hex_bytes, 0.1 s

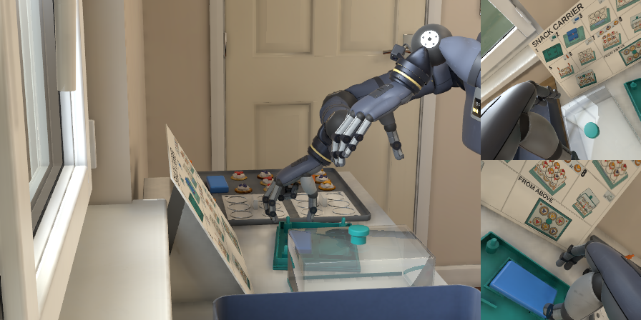R 111 564 1648, 0 100 0, -100 0 5, 62, tips 15 9 125, 24 84 125, 6 88 126, -10 42 64, -21 39 59. L 226 359 1380, 0 100 0, 97 0 22, 96, tips 15 12 123, 21 -106 124, 4 -106 125, -13 -107 122, -28 -104 102. Base. Camera 1411, 0 26 97, 100 0 0

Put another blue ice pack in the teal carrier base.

6F88837F67F28007D35D6800800800800800800800800800800800800800800800800800800800800800000800800800800800800800800800800800800800800800800800800
